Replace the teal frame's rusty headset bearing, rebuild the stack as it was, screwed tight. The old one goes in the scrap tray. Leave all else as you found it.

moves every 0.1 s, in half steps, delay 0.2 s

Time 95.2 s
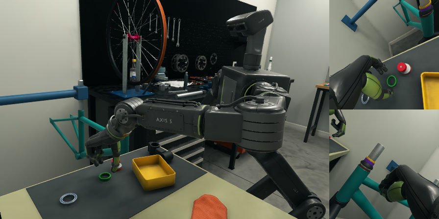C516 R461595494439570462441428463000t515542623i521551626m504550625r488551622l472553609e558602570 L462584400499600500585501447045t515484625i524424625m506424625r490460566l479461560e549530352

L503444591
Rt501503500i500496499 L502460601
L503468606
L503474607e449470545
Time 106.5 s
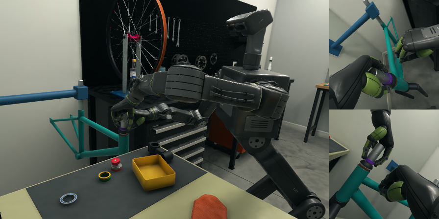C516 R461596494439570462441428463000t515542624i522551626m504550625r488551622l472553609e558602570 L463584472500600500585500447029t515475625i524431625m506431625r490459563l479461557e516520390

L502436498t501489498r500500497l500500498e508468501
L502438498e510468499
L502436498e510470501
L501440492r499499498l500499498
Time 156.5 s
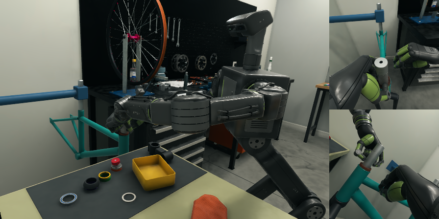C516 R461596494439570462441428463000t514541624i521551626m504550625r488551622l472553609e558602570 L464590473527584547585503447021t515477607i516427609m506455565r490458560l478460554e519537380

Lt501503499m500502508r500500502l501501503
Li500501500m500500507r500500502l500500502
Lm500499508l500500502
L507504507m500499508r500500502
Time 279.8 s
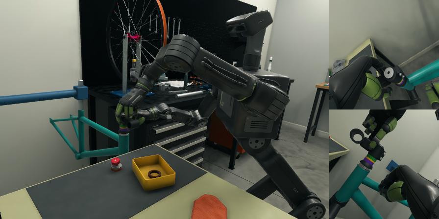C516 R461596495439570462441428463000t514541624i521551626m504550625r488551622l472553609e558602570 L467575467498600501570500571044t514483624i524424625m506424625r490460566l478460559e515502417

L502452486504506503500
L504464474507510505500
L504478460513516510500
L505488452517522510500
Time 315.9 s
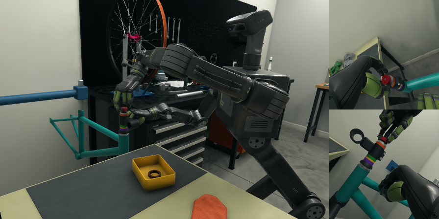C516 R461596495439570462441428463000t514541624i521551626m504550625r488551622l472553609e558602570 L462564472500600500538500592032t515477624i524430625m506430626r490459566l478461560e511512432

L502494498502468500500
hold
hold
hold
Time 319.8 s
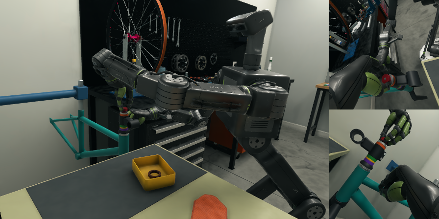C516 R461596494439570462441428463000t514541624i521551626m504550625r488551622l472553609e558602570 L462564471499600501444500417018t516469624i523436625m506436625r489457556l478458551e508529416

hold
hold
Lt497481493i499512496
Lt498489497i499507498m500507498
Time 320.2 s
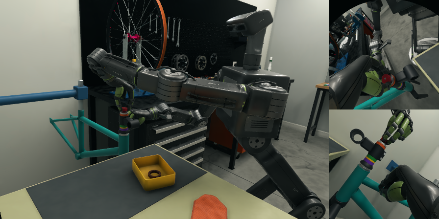C516 R461596494439570462441428463000t514541624i521551626m504550625r488551622l472553609e558602570 L462564471500600501432500427018t516469624i523436625m506436625r489457556l478458551e508528424

Lt500498500i500501500m500501500
Lt500502500i499498500m500498500
Lt500503500i499496500m500496500
Lt499505500i499495500m500495500r500501501l500501501
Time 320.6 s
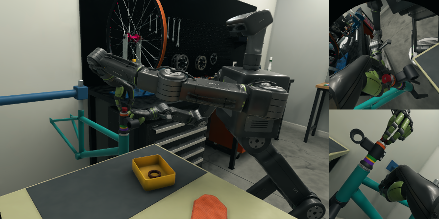C516 R461596494439570462441428463000t514541624i521551626m504550625r488551622l472553609e558602570 L462564471500600500432500427020t517470624i524435626m506435626r489457556l478458551e507528424

Lt499505500i500496500m500495500r500500503
Lt499504500m500498499r500502506l501502505
Lt499502500i501500500m501499499r500501504l501501504
L503498496500490500500r500502506l501502504
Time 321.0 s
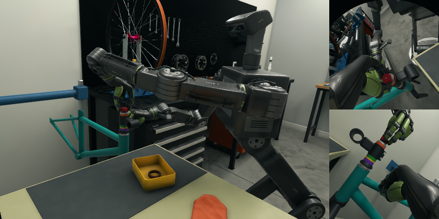C516 R461596495439570462441428463000t514541624i521551626m504550625r488551622l472553609e558602570 L462564472500600500432500427031t516476624i523429626m506429626r490458559l478460553e507528424

L503500496500464500500r500501505l501501503
L505500497502438500500r500501503e504510402
L505498497502416500500r500500502l501500502
L507496497502402498500
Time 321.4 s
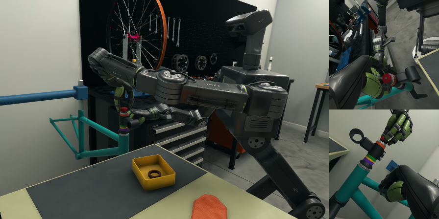C516 R461596495439570462441428463000t514541624i521551626m504550625r488551622l472553609e558602570 L462564471499600499452499412032t515477624i524430626m507429625r490460565l479462558e508529413

L506496501502398498500l500500501
L506498501502400500500e534468420
L504498501502406502500l500499501
L504498501504412501500
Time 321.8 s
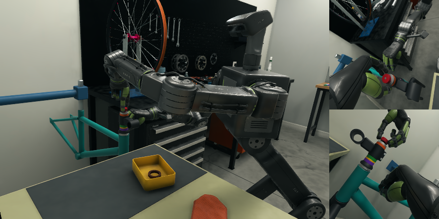C516 R461596494439570462441428463000t514541624i521551626m504550625r488551622l472553609e558602570 L462564471500600499522499403032t515477624i524430626m507429625r490460566l479462559e514527392

L504498501504414501500e518446488
L502498500502414500500
L502498500500412500500e501460522
L502498502502406498500e486486538
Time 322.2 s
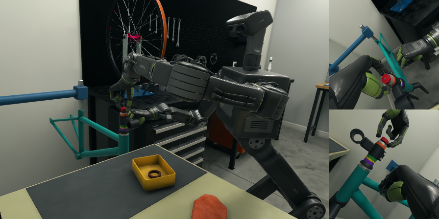C516 R461596494439570462441428463000t514541624i521551626m504550625r488551622l472553609e558602570 L463564471500600500576500435032t515477624i524430626m507429625r490460566l479461560e518515388

L502498502502396500500
L502498500502388500500
L502496500500386500500
L502498500500386500500e483482607
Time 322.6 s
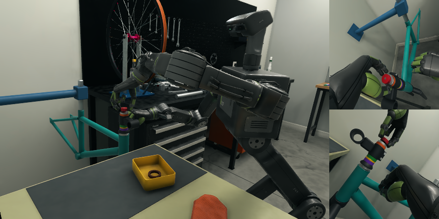C516 R461596494439570462441428463000t514541624i521551626m504550625r488551622l472553609e558602570 L463565471500600500600500504032t515477624i524430626m507429625r490460566l479461560e515511400

L502500500500386498500e490486612
L500498500500386498500
L502496500500388500500
L504498501500396500500
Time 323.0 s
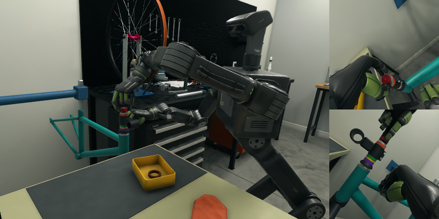C516 R461596495439570462441428463000t514541624i521551626m504550625r488551622l472553609e558603570 L462564472500600500564500577032t515477624i524430626m507429625r490460566l479461560e512509422

L504500499500406498500e507518592
L502500498500436500500e514498571
L502496498500472502500
L502496498
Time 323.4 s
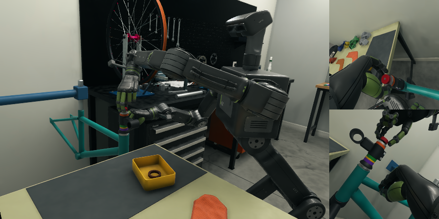C516 R461596495439570462441428463000t514541624i521551626m504550625r488551622l472553609e558602570 L462565472500600499503501600032t515477624i524430626m507429625r490460566l479461560e513512440

L503498496502500500500
hold
hold
Li500502500m500501500
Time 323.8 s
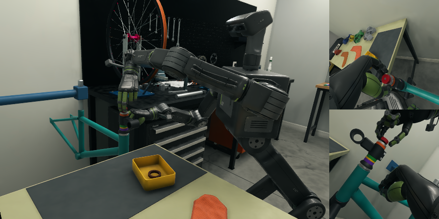C516 R461596494439570462441428463000t514541624i521551626m504550625r488551622l472553609e558602570 L462564472500600500500500600032t515477624i524430626m507429625r490460566l479461560e513512441

Lt500496500i500506500m500504500
hold
Lt500496500i500506500m500504500
Lt500496500i500502499m500504500
Lm500504500
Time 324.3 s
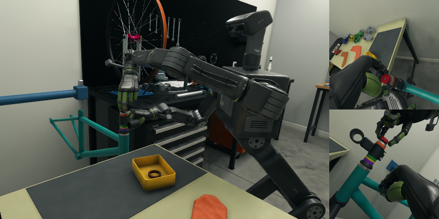C516 R461596495439570462441428463000t514541624i521551626m504550625r488551622l472553609e558602570 L462564472500600500500500600025t515473624i524434626m507433625r490460566l479461560e513512441

Lt500501500i499502499m499500500
Lt500492498i499506499m500503499r500500499l500500499
Lt501486496i498509498m500506497r500500497l500500497
Lt501485496i499509498m500507497l501500497
Lt501485496i499510498m499508498r500500497
L502498498500518500500m499507498r500500497l501499498
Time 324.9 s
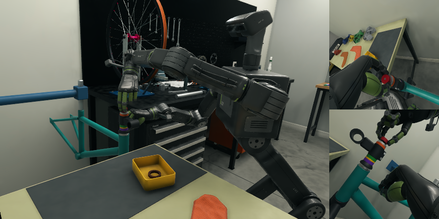C516 R461596495439570462441428463000t514541624i521551626m504550625r488551622l472553609e558602570 L462564472500600500500500600019t515470624i524437625m506435625r490460564l479461557e513512441

L502498498500544500500i498510497l501500498e490500458
L505498497500572500500m500507497r500500497l500500498e486502429
L503498496500596500500t501484495m500508497r500499497l500500498
L505498497498608500500t502481493i498511496m500508496l500500498
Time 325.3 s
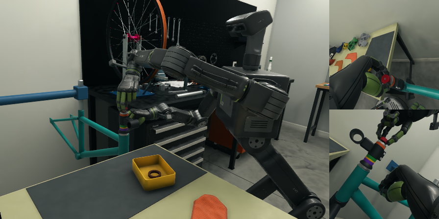C516 R461596495439570462441428463000t514541624i521551626m504550625r488551622l472553609e558602570 L462564472500600500530500595019t515470624i524438626m506436625r490460561l479460555e512511432

L505498497498612500500t502479493i498512496m500509497r500499497l500499498
L503498496500612500500l500499498
L503498496500612500500r500499498
L503498496500612500500
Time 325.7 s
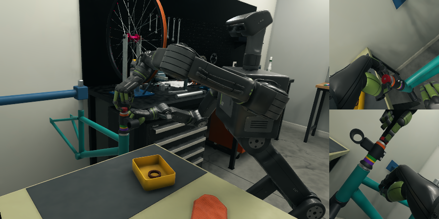C516 R461596495439570462441428463000t514541624i521551626m504550625r488551622l472553609e558602570 L462564472500600500590500543018t516470624i524437626m506436625r490459557l478459552e513510411

L503498496500610500500
L503498496500606500500t500480493r500499499l500499499
L503498496500598500500
L500498498500590500500
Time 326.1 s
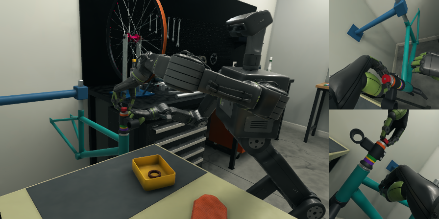C516 R461596494439570462441428463000t514541624i521551626m504550625r488551622l472553609e558602570 L463564472500600499593500464018t516470624i524437626m506436625r490458556l478459551e516517392

L500496498500588498500
L500496498500590498500e491536505
L500496498500592500500e487528520
L500496498500592500500
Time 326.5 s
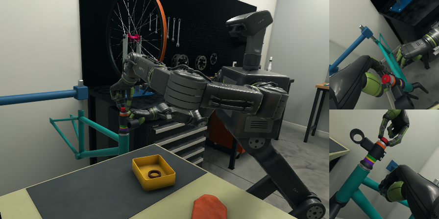C516 R461596494439570462441428463000t514541624i521551626m504550625r488551622l472553609e558602570 L463565471500600499551499414018t516470624i524437626m506436625r490457556l478458551e516525389

L498496498500594500500
L498496498500600500500
L498496500498602500500
L498496500498592500500t498480493i497514495m500509496
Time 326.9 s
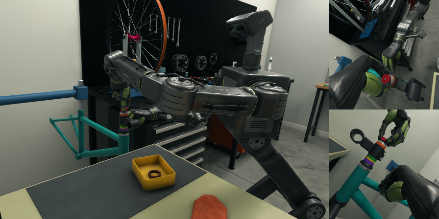C516 R461596494439570462441428463000t514541624i521551626m504550625r488551622l472553609e558602570 L462565471499600500483500401018t517470624i524437626m506436625r490457556l478458551e510531401

L498496500498578500500
L500496498498550500500
L500496498498522500500
hold
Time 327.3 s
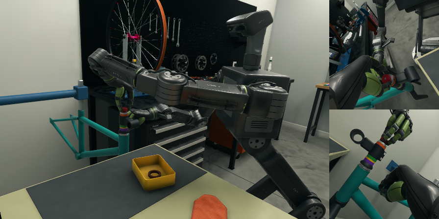C516 R461595495439570462441428463000t514541624i521551626m504550625r488551622l472553609e558602570 L462565471500600501433500425018t517469624i524437626m506436625r490457556l478458551e507529423

hold
Lt498484495i498512496m500508497
L500496500t499493499i499505499m500503499
Lt500501500i500499500m500499500
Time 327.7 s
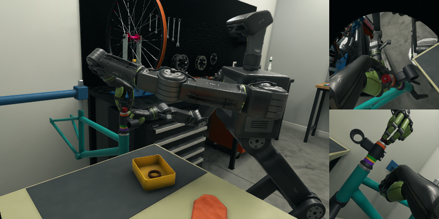C516 R461596494439570462441428463000t514541624i521551626m504550625r488551622l472553609e558602570 L462565471500600500431500427019t517470624i524436626m506436625r490457556l478458551e508528425

Lt500503500i500497500m500497500
Lt500505500i500496500m500496500
Lt499506500i499494499m500495500r500500503l500501503
Lt499504500r500501504
Li500498499m500498500r500502507l501502506
L504498499500498500500t499501500l500501504
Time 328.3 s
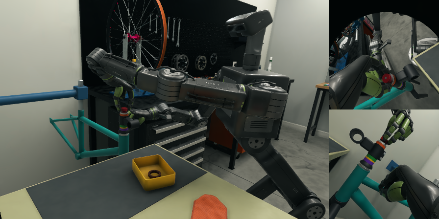C516 R461596495439570462441428463000t514541624i521551626m504550625r488551622l472553609e558602570 L462564472500600500432500427030t516475624i524430626m506430626r490458557l478459552e507528425

L503498496500476500500i500501500r500500504l500500503e500504458
L505500497500450500500r500500502l500500502
L505500495502424500500r500500502e508512386
L505498497502408500500m501500500
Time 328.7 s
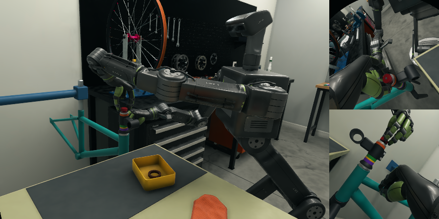C516 R461596495439570462441428463000t514541624i521551626m504550625r488551622l472553609e558602570 L462564472500600499441499419032t515477624i524429625m506429626r490459564l478460557e508529416

L507496497502400500500r500500502l501500501
L506496501502400500500e533480410
L504498501504404501500e532456432
L504498501504408501500l500501501
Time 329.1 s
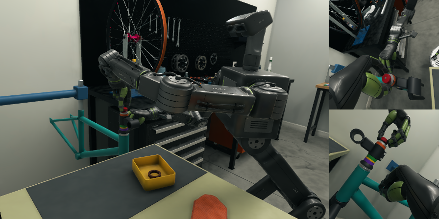C516 R461596494439570462441428463000t514541624i521551626m504550625r488551622l472553609e558602570 L462565471500600499504499400032t515477624i523429625m507429626r490459566l479460558e513528394

L504498501502412500500
L502498500502414500500
L502498500502414500500
L502498500502410498500e494476529
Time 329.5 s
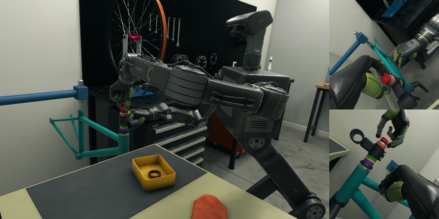C516 R461596494439570462441428463000t514541624i521551626m504550625r488551622l472553609e558602570 L463565471500600499565500424032t515477624i523429625m507429626r490459566l479461560e518517388

L502498500500400498500e483488548
L502498502502392500500
L502496502500388502500
L502498500500386500500e481478602
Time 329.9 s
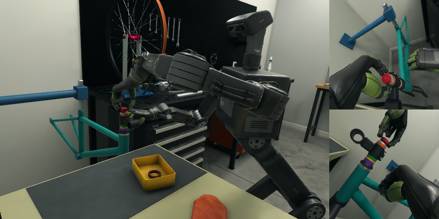C516 R461596494439570462441428463000t514541624i521551626m504550625r488551622l472553609e558602570 L463565471501600500599499484032t515477624i523429625m507429626r490459566l479461560e515512398

L502498500500386500500e488480609
L502498500500386500500
L502496500500386500500
L502498500502390498500
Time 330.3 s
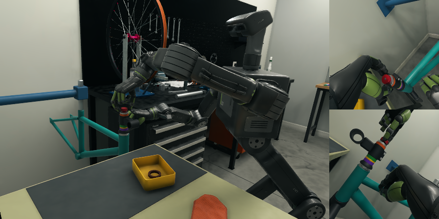C516 R461596495439570462441428463000t514541624i521551626m504550625r488551622l472553609e558602570 L462565472500600500585500553032t515477624i523429625m507429626r490459566l479461560e513508414

L502500498502400498500e501524593
L502500498500418498500e514504587
L504498499500454500500
hold
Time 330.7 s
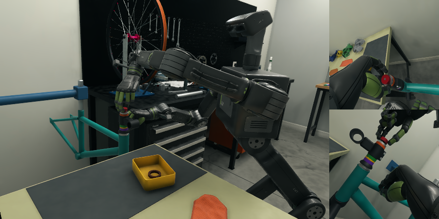C516 R461596495439570462441428463000t514541624i521551626m504550625r488551622l472553609e558602570 L462565472500600500513500599032t515477624i523429625m507429626r490459566l479461560e513512439

L503498496
hold
Lt500496500i500506500m500506500
Li500509500
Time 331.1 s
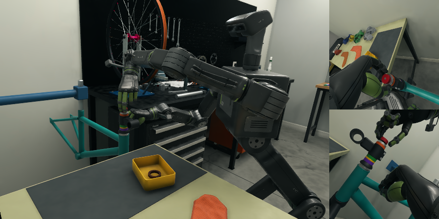C516 R461596494439570462441428463000t514541624i521551626m504550625r488551622l472553609e558602570 L462564472500600500500500600032t515477624i523429625m507429626r490459566l479461560e513512441

Lt500496500i500504500m500506500
Lt500496500i500499500m500501499
Li500499500
Lt499500500i500501500m500502499
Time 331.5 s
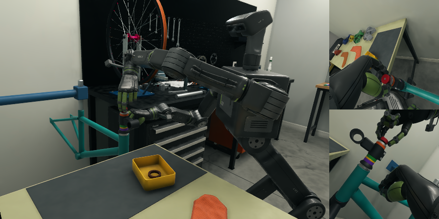C516 R461596494439570462441428463000t514541624i521551626m504550625r488551622l472553609e558602570 L462565472500600500500500600023t516473624i524434625m507434626r490459566l479461560e513512441

Lt500492498i500506499m499507498r500500498l500500499
Lt501484495i499510497m499511496r500500497l501500497
Lt502479493i498511497m499513496
Lr500500497l501499497
L502496498500506500500t501483495i499508498m500510497r500500497l501499497
L504498499500530500500t501486496i499506498m500509497e496496469
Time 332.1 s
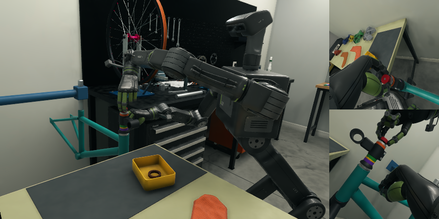C516 R461596495439570462441428463000t514541624i521551626m504550625r488551622l472553609e558602570 L462565472500600500500500600019t516470624i523437625m506436625r490459563l479461557e513512441

L505498497500558500500r500500497l500500498e488500442
L503498496500586500500t500486496l500500498
L503498496500602500500i499507498r499500497l500500498
L503496496500610500500
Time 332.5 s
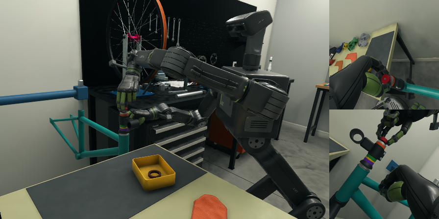C516 R461596495439570462441428463000t514541624i521551626m504550625r488551622l472553609e558602570 L462565472500600500530500595019t517471624i523436625m506436625r491459560l479460554e512511430

L503498496500612500500t499483494i499508498m500509496r500499498l500499499e505504392
L503498496500612500500t499480494i499509498m500510496l500499499
L503498496500612500500t499479492i499510497m500511495
L502498498500612500500t499479493r499499499l500499499
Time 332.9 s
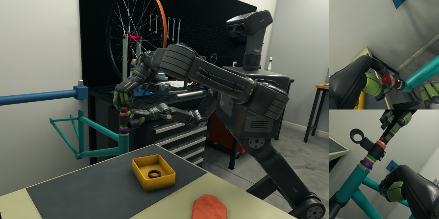C516 R461596495439570462441428463000t514541624i521551626m504550625r488551622l472553609e558602570 L462565472500600500590500543019t517471624i524436625m506436625r490459558l479460552e513511408

L502498498500610500500e518534420
L502496498500600500500
L502496498502592500500t499479493r500499499
L500496498502590500500
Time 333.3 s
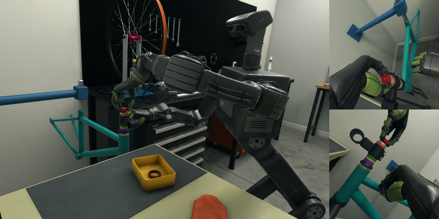C516 R461596494439570462441428463000t514541624i521551626m504550625r488551622l472553609e558602570 L463565472500600499593500464019t517470624i524437625m507436625r490458557l478458551e516517391

L500496498500590500500
L500496498500590500500e488532514
L500496498500592498500
L500496498500594500500
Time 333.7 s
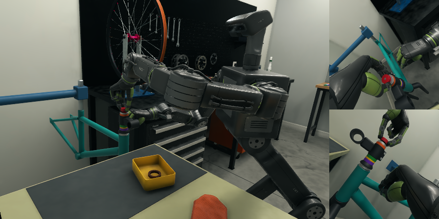C516 R461596494439570462441428463000t514541624i521551626m504550625r488551622l472553609e558602570 L463565471500600499551500414019t516470624i524437625m507436625r490457556l478458551e515526389

L500496498500598500500
L498496498498602500500e469502605
L498496500498598500500
L498496500498586500500
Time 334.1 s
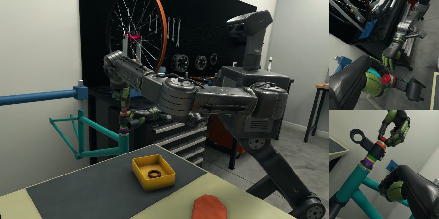C516 R461596494439570462441428463000t514541624i521551626m504550625r488551622l472553609e558602570 L462565471500600500483500402019t517470624i524436625m507436625r490457556l478458551e509531404

L500496498500566500500t497480493
L500496498498534500500
L500496498498510502500
hold
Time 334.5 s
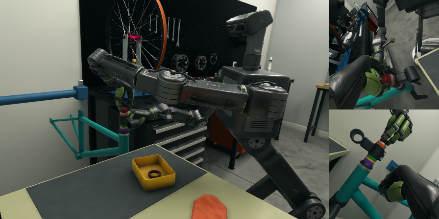C516 R461596495439570462441428463000t514541624i521551626m504550625r488551622l472553609e558602570 L462565471500600501433501426019t517470624i525436625m507436625r490457556l478458551e508528424

hold
Lt498488496i498507498m499508497
Lt500498500i500501500m500502500
Lt500502500i500498500m500498500
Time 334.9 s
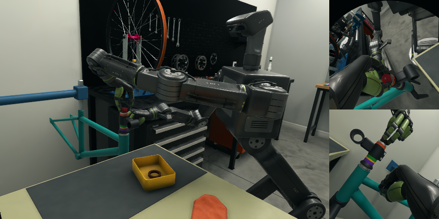C516 R461596494439570462441428463000t514541624i521551626m504550625r488551622l472553609e558602570 L462565471500600501432500427019t517470624i524435625m507436626r490457556l478458551e508528424

Lt500504500i500497500m500497500
L502498498t500506500i500495500m500495499r500501501l500501501
Lt499505500i499496499m500495499r500503503
Lm500497499r500502506l501502505
Lt499501500i499500500m499499500r500501504l501501504
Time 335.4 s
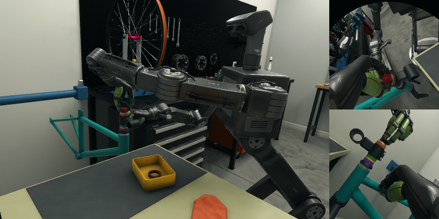C516 R461596495439570462441428463000t514541624i521551626m504550625r488551622l472553609e558602570 L462565472500600500432500427029t517475624i525431626m507431625r490458557l478459551e507528425

L505498497500490500500r500500503l501502504
L505498497500464500500r500500502l500500504
L503498496500436500500t499500500r500500502l500500504e506512404
L505498497502416500500r500500502
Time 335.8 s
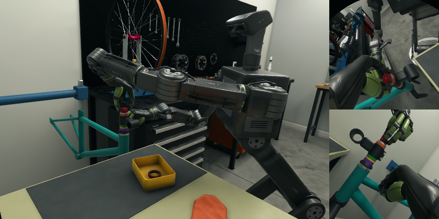C516 R461596495439570462441428463000t514541624i521551626m504550625r488551622l472553609e558602570 L462565472500600500437500423032t516476624i524430625m506429625r490460562l479461556e507529419

L506498499502404500500r500500502e524500388
L506498499502400500500r500500502
L504498501504400501500r500500502e531468422
L504498501504406501500
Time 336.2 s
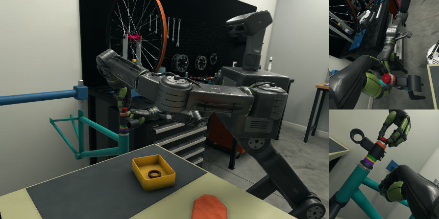C516 R461595494439570462441428463000t514541624i521551626m504550625r488551622l472553609e558602570 L462565471500600499485499401032t515476624i524430625m506429625r490460564l478461559e510530401

L504498501502410500500
L504498501502412498500e518444490
L502496500502414500500
L502498500502414500500e501462520
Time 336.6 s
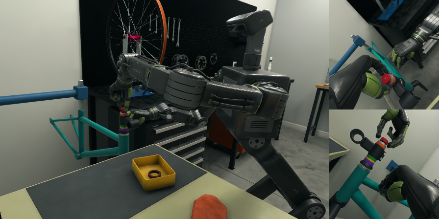C516 R461596494439570462441428463000t514541624i521551626m504550625r488551622l472553609e558602570 L463565471500600499559499419032t515476624i524430625m506429625r490460566l479461560e517518388

L502498502502406500500e487488536
L502498500502396500500
L500498500502388500500
L500498500500386500500
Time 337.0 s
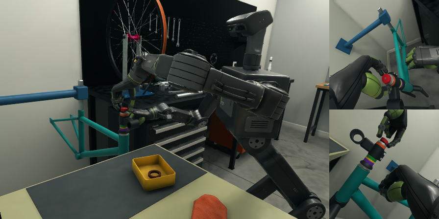C516 R461595494439570462441428463000t514541624i521551626m504550625r488551622l472553609e558602570 L463565471500600500596500474032t515476624i524430625m506429625r490460566l479461560e516513395

L502498502500386500500e484476609
L502498500500386500500
L502496500500386500500
L502498500500388498500
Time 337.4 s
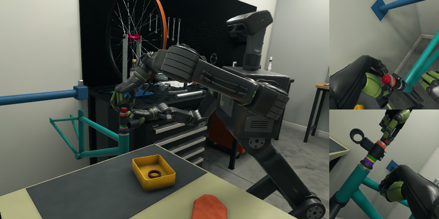C516 R461595494439570462441428463000t514541624i521551626m504550625r488551622l472553609e558602570 L462565472499600500584500554032t515476624i524430625m506429625r490460566l479461560e512508416

L502498500500396498500
L504500499500408498500e511510592
L504500499502436500500e516492569
L502494498502472502500
